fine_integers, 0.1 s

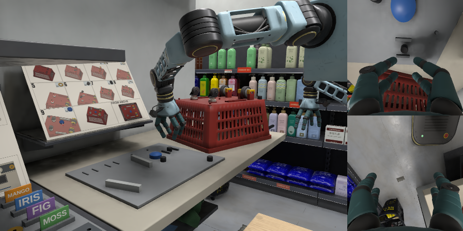R 334 -301 47, 0 0 -100, 0 100 0, 112, tips 19 -66 131, 19 66 131, -19 66 131, -19 -66 131. L 447 401 74, 9 -23 -97, 92 38 0, 32, tips 19 24 131, 19 -24 131, -19 -23 131, -19 23 131. Base. Camera -363 887 303, 84 -51 -17, -52 -85 0
33371,-30100,4659,0,-31394,5,11170,1857,-6584,13116,1857,6569,13121,-1857,6569,13122,-1857,-6569,13122,44743,40069,7423,16279,24333,-2107,3161,1883,2393,13104,1857,-2388,13100,-1857,-2322,13077,-1857,2350,13085,0,0,0

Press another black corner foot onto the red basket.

33371,-30088,4663,0,-31397,-16,11170,1857,-6583,13117,1857,6567,13123,-1857,6567,13123,-1857,-6567,13123,44780,40053,6640,16278,24332,-2112,3114,1883,2396,13102,1857,-2388,13095,-1857,-2325,13052,-1857,2279,13103,14,11,2
